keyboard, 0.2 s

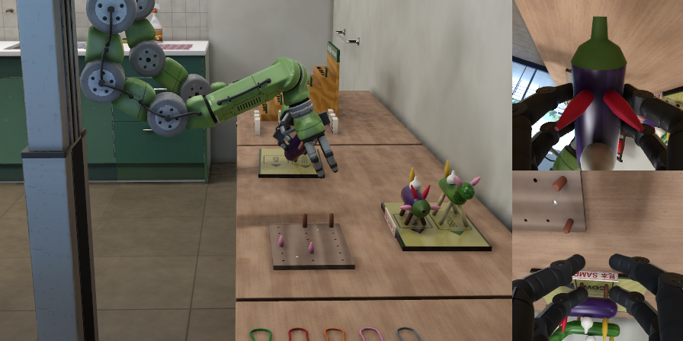R 175 501 1771, 39 92 -7, -2 8 100, 22, tips 19 -19 146, 18 19 146, -18 19 146, -18 -18 146. L 118 503 2026, 0 61 -79, 95 25 19, 39, tips 19 27 146, 18 -27 146, -18 -29 146, -18 30 147. Base. Camera 646, 0 27 96, 100 0 0

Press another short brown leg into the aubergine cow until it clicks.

R> d13 f28 s34 i2 e10 l4 L> d11 r23 w2 k9 q8 j8 x15
